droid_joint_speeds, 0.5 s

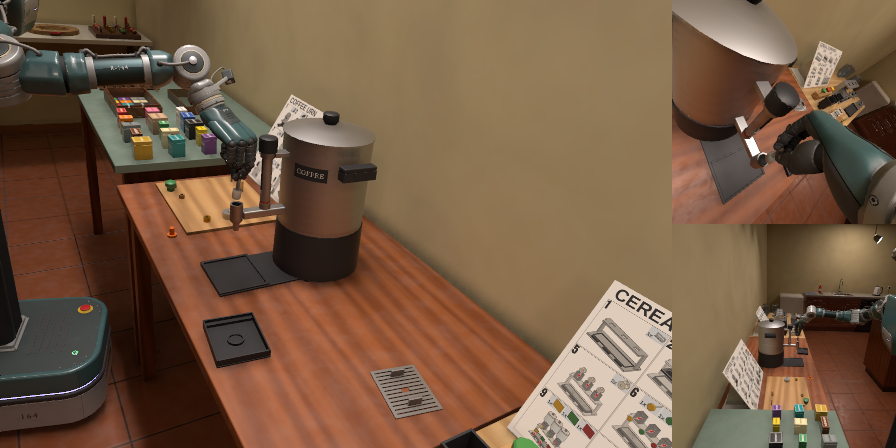R joints 27 63 -24 89 36 -71 54, 561 -488 255, 0 0 -100, 76 -65 0, 0, tips 15 43 124, 24 56 126, 6 51 125, -10 42 60, -22 40 54. Torso joints 810. Base. Camera 448 -1479 656, 29 85 -45, 96 -27 12

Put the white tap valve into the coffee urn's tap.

[0.00, 0.00, 0.00, 0.00, 0.00, 0.00, 0.00, 1.00, 0.000, 0.000, 0.000, 0.000, 0.000, 0.000, 0.000, 0.000, 0.000, 0.000, 0.000, 0.000, 0.000, 0.000, 0.000, 0.000, 0.000, 0.000, 0.000]
